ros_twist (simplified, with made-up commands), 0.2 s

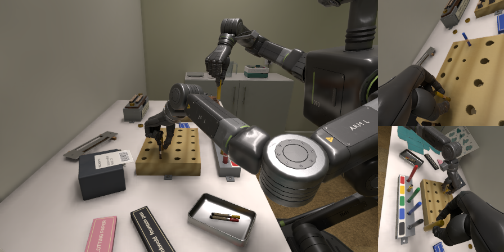R 411 -185 240, 0 0 -100, 57 82 0, 2, tips 15 34 124, 16 57 126, 7 45 63, -10 43 56, -22 42 51. L 614 6 71, 8 -6 -100, -74 66 -10, 6, tips 15 -31 124, 15 -62 126, 6 -44 74, -10 -40 66, -21 -39 60. Base. Camera 522 641 402, 1 -92 -39, -100 -1 1

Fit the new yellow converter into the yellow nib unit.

right_twist: {linear: {x: 0.000, y: 0.000, z: 0.000}, angular: {x: 0.00, y: 0.00, z: 0.00}}
right_gripper: {position: 0.000}
right_thumb: {thumb_x: 0.000, thumb_y: 0.000, thumb_z: 0.000}
right_index: {index_x: 0.000, index_y: 0.000, index_z: 0.000}
right_middle: {middle_x: 0.000, middle_y: 0.000, middle_z: 0.000}
right_ring: {ring_x: 0.000, ring_y: 0.000, ring_z: 0.000}
right_little: {little_x: 0.000, little_y: 0.000, little_z: 0.000}
left_twist: {linear: {x: 0.000, y: 0.000, z: 0.000}, angular: {x: 0.00, y: 0.00, z: 0.00}}
left_gripper: {position: 0.000}
left_thumb: {thumb_x: 0.000, thumb_y: -0.024, thumb_z: 0.000}
left_index: {index_x: 0.001, index_y: 0.030, index_z: 0.000}
left_middle: {middle_x: 0.000, middle_y: 0.000, middle_z: 0.000}
left_ring: {ring_x: 0.000, ring_y: 0.000, ring_z: 0.000}
left_little: {little_x: 0.000, little_y: 0.000, little_z: 0.000}
cmd_vel: {linear: {x: 0.000, y: 0.000}, angular: {z: 0.00}}
